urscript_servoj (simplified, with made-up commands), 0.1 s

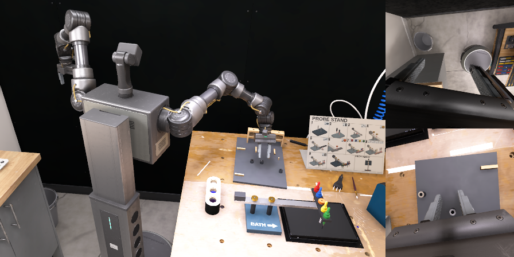R joints 103 9 123 83 43 40 148, 421 -598 100, -42 -16 -89, -37 93 0, 37. L joints 159 10 118 116 19 44 132, 308 576 345, 0 0 -100, 0 -100 0, 110. Torso joints 780. Base. Camera -1000 -755 1083, 79 32 -51, 39 -92 2
right: servoj([1.7941, 0.1592, 2.1397, 1.4494, 0.7428, 0.7048, 2.5820])
right: rq_move(169)
left: servoj([2.7827, 0.1793, 2.0563, 2.0186, 0.3290, 0.7685, 2.2954])
left: rq_move(0)
set_torso([0.780])
set_base([0.000, 0.000, 0.0000])

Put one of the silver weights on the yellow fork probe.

right: servoj([1.8062, 0.0947, 2.2032, 1.4864, 0.7451, 0.6357, 2.6322])
left: servoj([2.7829, 0.1793, 2.0563, 2.0201, 0.3290, 0.7675, 2.2948])
set_base([0.000, 0.000, 0.0003])
